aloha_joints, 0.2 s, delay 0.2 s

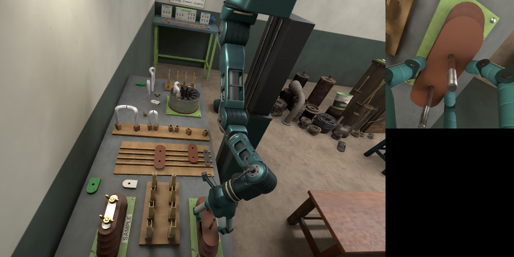R joints -94 41 62 -41 -100 -97, 111 517 83, 0 1 -100, -100 -5 0, 60, tips 0 -47 153, 29 17 152, -29 17 152. Torso joints 710. Base. Camera 284 804 699, -12 -76 -64, -99 2 16
[-1.649, 0.714, 1.078, -0.716, -1.753, -1.687, 0.41, 0.000, -0.047, 0.153, 0.029, 0.017, 0.152, -0.029, 0.017, 0.152, 0.710, 0.000, 0.000, 0.000]

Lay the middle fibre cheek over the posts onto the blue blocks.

[-1.649, 0.715, 1.077, -0.716, -1.752, -1.685, 0.47, 0.000, -0.056, 0.153, 0.033, 0.019, 0.152, -0.033, 0.019, 0.152, 0.710, 0.000, 0.000, 0.000]
